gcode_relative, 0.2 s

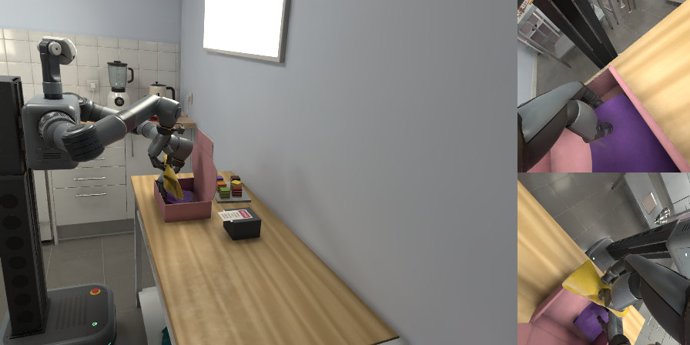R 442 -248 1027, 48 26 -84, -87 -2 -50, 0, tips 16 45 120, 24 58 124, 6 58 123, -13 54 121. L 486 -59 834, 28 -1 -96, 96 7 28, 11, tips 17 -32 124, 25 -60 124, 6 -61 124, -14 -60 121. Base. Camera 225 -1598 1478, 38 87 -32, 92 -37 9

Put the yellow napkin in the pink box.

T2 G91 G1 X0.1 Y-0.1 Z0.8 A0.0 B0.0 C0.0 S14.9
T2 M100 (ring) -0.1 -0.9 -0.1
